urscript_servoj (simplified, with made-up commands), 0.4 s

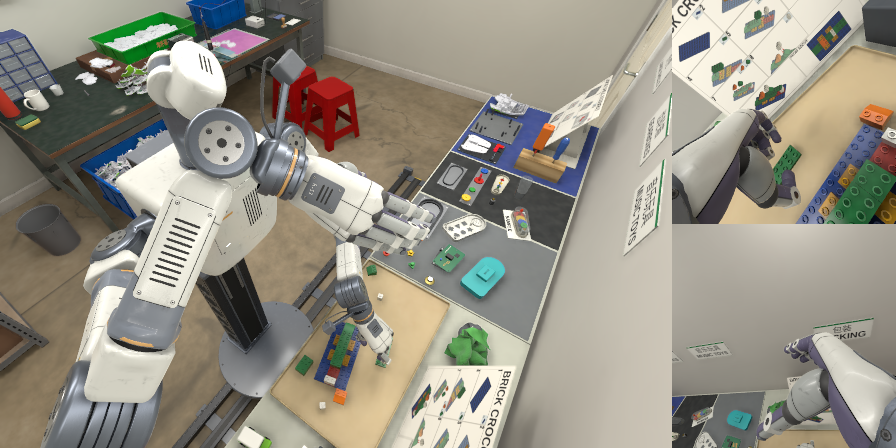R joints 112 29 -53 105 -105 88 -71, 485 7 724, 21 75 -62, 97 -24 4, 96, tips 15 -12 123, 21 106 124, 4 106 125, -13 107 122, -28 104 102. L joints 21 19 -50 106 4 -77 44, 492 42 73, -1 0 -100, -99 17 1, 25, tips 16 -19 107, 16 -75 108, 6 -43 74, -10 -40 67, -21 -39 60. Torso joints 806. Base. Camera 610 -297 1052, -37 53 -77, 82 57 0
right: servoj([1.9483, 0.5066, -0.9274, 1.8343, -1.8268, 1.5382, -1.2403])
right: rq_move(0)
right: set_thumb([0.015, -0.012, 0.123])
right: set_index([0.021, 0.106, 0.124])
right: set_middle([0.004, 0.106, 0.125])
right: set_ring([-0.013, 0.107, 0.122])
right: set_little([-0.028, 0.104, 0.102])
left: servoj([0.3710, 0.3359, -0.8671, 1.8537, 0.0748, -1.3518, 0.7668])
left: rq_move(188)
left: set_thumb([0.016, -0.019, 0.107])
left: set_index([0.016, -0.075, 0.108])
left: set_middle([0.006, -0.043, 0.074])
left: set_ring([-0.010, -0.040, 0.067])
left: set_little([-0.021, -0.039, 0.060])
set_torso([0.806])
set_base([0.000, 0.000, 0.0000])

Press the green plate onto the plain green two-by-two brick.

right: servoj([1.9469, 0.5077, -0.9276, 1.8368, -1.8275, 1.5377, -1.2392])
left: servoj([0.3424, 0.2959, -0.8072, 1.8016, -0.0711, -1.4513, 0.9740])
set_base([0.000, 0.000, -0.0001])
